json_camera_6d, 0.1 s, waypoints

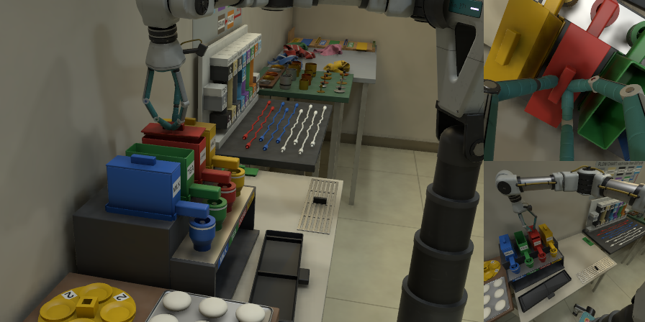R -159 -84 1261, 2 84 53, -24 52 -82, 8, tips 0 -15 199, 5 7 197, -4 7 198. Base. Camera 742, 3 -93 -37
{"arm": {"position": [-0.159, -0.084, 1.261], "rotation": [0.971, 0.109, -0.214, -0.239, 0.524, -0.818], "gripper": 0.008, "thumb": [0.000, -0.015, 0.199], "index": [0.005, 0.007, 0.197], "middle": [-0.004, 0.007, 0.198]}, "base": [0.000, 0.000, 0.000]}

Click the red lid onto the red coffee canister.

{"arm": {"position": [-0.158, -0.077, 1.263], "rotation": [0.970, 0.107, -0.217, -0.241, 0.523, -0.818], "gripper": 0.000, "thumb": [0.000, 0.003, 0.193], "index": [-0.009, -0.005, 0.190], "middle": [0.010, -0.006, 0.190]}, "base": [0.000, 0.000, 0.000]}
